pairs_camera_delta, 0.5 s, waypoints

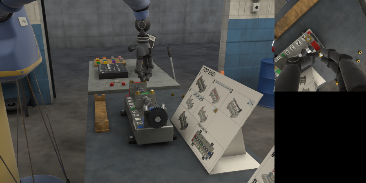R 33 -73 1271, 3 95 32, 52 -29 80, 3, tips 0 -14 176, 15 11 177, -15 12 177. Base. Camera 513, -2 -95 -31

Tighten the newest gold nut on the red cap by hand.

position x=+0 y=+0 z=+0 rotation rx=+0.0 ry=-0.3 rz=+0.0 grip=+15 thumb thumb_x=+0 thumb_y=-6 thumb_z=+0 index index_x=+0 index_y=+11 index_z=+1 middle middle_x=+0 middle_y=+7 middle_z=+0 | base forward=+0 left=+0 turn_left=+0.0
